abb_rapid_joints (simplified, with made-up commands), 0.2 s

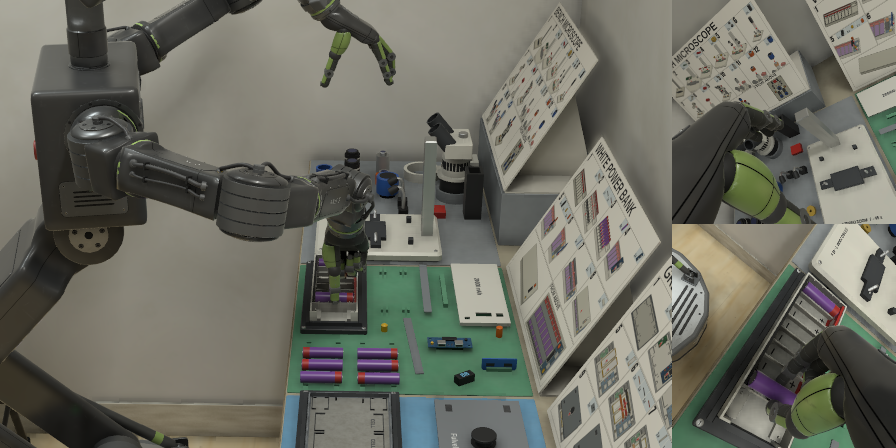R joints 95 54 -110 111 98 -55 -27, 405 -192 823, -7 -27 -96, 17 95 -27, 8, tips 15 31 124, 16 61 126, 7 45 63, -10 43 56, -22 42 51. L joints 113 28 -80 101 78 -95 71, 490 68 1117, 0 0 -100, -100 0 0, 96, tips 15 12 123, 21 -106 124, 4 -106 125, -13 -107 122, -28 -104 102. Torso joints 354. Base. Camera 112 -1842 1743, 16 89 -43, 98 -17 1
T_ROB_R: MoveAbsJ [95.2,53.9,-110.4,110.7,97.9,-55.0,-27.4], v10, fine, tool0;
T_ROB_R: g_MoveTo 7.9;
T_ROB_R: Set_thumb [14.7,30.5,124.2];
T_ROB_R: Set_index [15.6,61.5,125.8];
T_ROB_R: Set_middle [6.7,45.3,62.8];
T_ROB_R: Set_ring [-10.1,43.4,55.6];
T_ROB_R: Set_little [-22.1,42.2,50.5];
T_ROB_L: MoveAbsJ [112.7,28.3,-80.2,100.7,78.1,-95.1,70.8], v10, fine, tool0;
T_ROB_L: g_MoveTo 96.0;
T_ROB_L: Set_thumb [15.1,12.0,123.1];
T_ROB_L: Set_index [21.1,-105.7,124.2];
T_ROB_L: Set_middle [4.0,-106.2,125.3];
T_ROB_L: Set_ring [-12.5,-106.9,121.5];
T_ROB_L: Set_little [-28.1,-104.4,102.2];
Set_torso [354.0];
Set_base [0.0,0.0,0.0];

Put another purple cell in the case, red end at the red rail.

T_ROB_R: MoveAbsJ [95.5,54.0,-110.2,110.8,98.2,-55.5,-27.4], v30, fine, tool0;
T_ROB_R: g_MoveTo 11.1;
T_ROB_R: Set_thumb [15.0,28.5,124.1];
T_ROB_R: Set_index [15.7,63.9,125.9];
T_ROB_R: Set_middle [6.7,44.8,62.7];
T_ROB_R: Set_ring [-10.2,43.6,55.5];
T_ROB_R: Set_little [-21.7,42.2,50.5];
Set_base [0.0,0.1,0.0];
